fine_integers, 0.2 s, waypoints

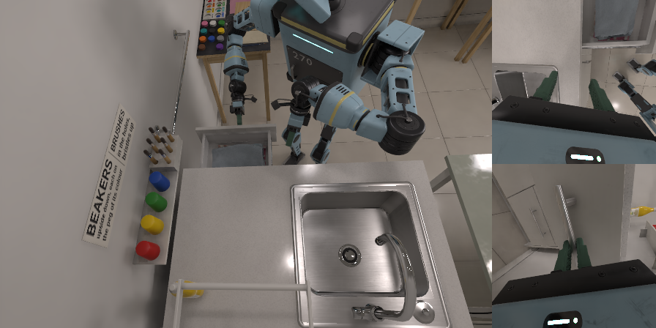R 363 -221 804, 68 60 -42, 32 27 91, 12. L 398 116 1079, 37 3 -93, -84 -42 -34, 60. Base. Camera 861 427 1975, -27 -37 -89, -65 75 -11
36267,-22083,80388,9651,21237,13661,1178,39828,11602,107927,-24336,15519,-4397,6037,0,0,0

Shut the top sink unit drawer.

38433,-20327,80386,9609,21391,13562,780,39911,11674,107889,-24410,15518,-4357,6037,71,54,8
